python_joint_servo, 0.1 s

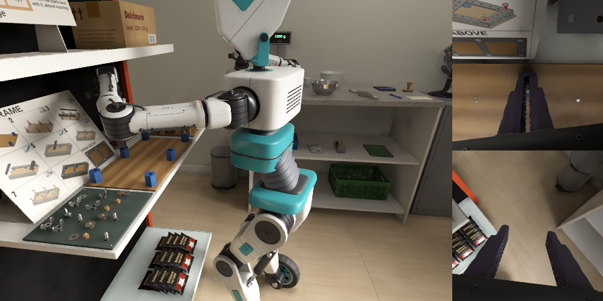R joints 114 80 -83 137 -92 104 -100, 373 -355 132, 41 -20 -89, -44 -90 0, 58. L joints 87 47 -71 87 88 -106 69, 511 285 55, 0 -2 -100, 50 -86 2, 6. Torso joints 316. Base. Camera -310 896 435, 46 -79 -40, -87 -50 -1
right.servo_j([1.991, 1.396, -1.453, 2.390, -1.603, 1.815, -1.752])
right.gripper.move(0.058)
left.servo_j([1.518, 0.824, -1.242, 1.510, 1.535, -1.843, 1.207])
left.gripper.move(0.006)
torso.move(0.316)
base.move(0.000, 0.000, 0.000)

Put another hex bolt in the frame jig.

right.servo_j([1.990, 1.389, -1.453, 2.387, -1.603, 1.817, -1.749])
left.servo_j([1.514, 0.822, -1.251, 1.497, 1.519, -1.842, 1.196])
left.gripper.move(0.000)
